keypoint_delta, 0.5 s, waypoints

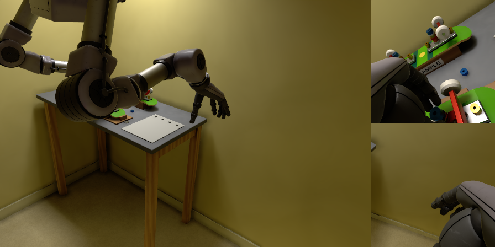R 97 342 794, 0 100 0, 76 0 64, 96, tips 15 -12 123, 26 105 124, 5 106 125, -16 106 122, -40 102 103. L -361 470 1239, 1 100 -1, -42 0 -91, 21, tips 15 -29 124, 22 -65 125, 5 -64 125, -11 -40 65, -27 -38 59. Base. Camera 1348, 4 43 90, 100 -8 0

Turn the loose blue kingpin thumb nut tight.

R499500501500501500500501500t500500500 L500499500501501506496501499t500499500i500502500m500502500r500500501l500500500
